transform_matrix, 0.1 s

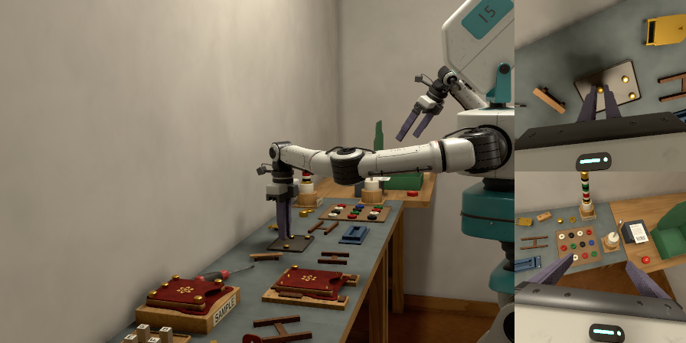R 462 -329 1132, 57 -3 -82, -6 -100 0, 128. L 616 261 877, 0 0 -100, 10 -99 0, 16. Base. Camera -331 1575 1338, 61 -77 -16, -79 -62 -4
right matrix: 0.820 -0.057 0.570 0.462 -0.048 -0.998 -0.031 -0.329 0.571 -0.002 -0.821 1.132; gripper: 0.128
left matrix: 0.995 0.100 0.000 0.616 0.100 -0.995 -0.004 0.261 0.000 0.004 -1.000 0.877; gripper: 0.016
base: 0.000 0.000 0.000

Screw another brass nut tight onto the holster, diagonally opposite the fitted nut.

left matrix: 0.958 0.288 0.001 0.609 0.288 -0.958 -0.004 0.267 0.000 0.004 -1.000 0.908; gripper: 0.007
